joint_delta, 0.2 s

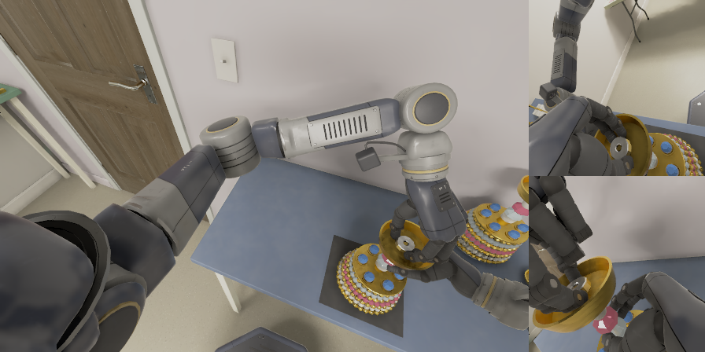R joints 94 68 -114 107 139 -43 -16, 370 -153 147, -24 88 -41, 97 26 0, 22, tips 16 28 123, 24 64 125, 6 67 124, -10 43 56, -22 42 51. L joints -6 82 -67 68 107 -90 -61, 365 -147 227, -1 0 -100, 72 69 -1, 24, tips 17 -27 125, 24 -65 125, 6 -67 125, -9 -40 58, -21 -40 53. Torso joints 590. Base. Camera 105 26 627, 60 23 -76, 36 -93 0

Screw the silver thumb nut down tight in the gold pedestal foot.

R501496498500498500496484t495513496i501497500m500490496r500499500l500500500 L496504500498499496498502t500502500i499498501m500498500r500501501l500501501 B500500500
